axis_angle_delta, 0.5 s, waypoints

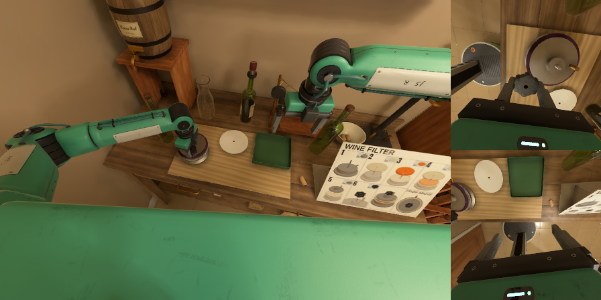R 468 -189 387, 0 0 -100, 0 -100 0, 110. L 512 173 164, 1 0 -100, 97 -23 1, 47. Base. Head 3 58. Camera 124 4 801, 53 3 -85, 5 -100 0

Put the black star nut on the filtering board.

right position: 0.1 0.0 0.0; rotation: -0.54 -0.65 0.53 0.1
left position: -4.6 -1.3 -8.6; rotation: 0.01 0.02 -1.00 16.0; gripper: 3.8
base: 0.0 0.0 0.0
